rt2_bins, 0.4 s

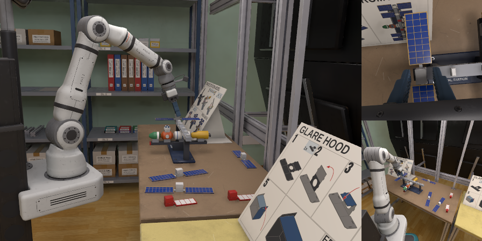R 594 5 146, 29 -16 -94, -50 -87 0, 34. Base. Camera -297 -1170 429, 60 77 -21, 79 -61 2

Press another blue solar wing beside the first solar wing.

0 119 73 140 134 137 53 154 128 128 128
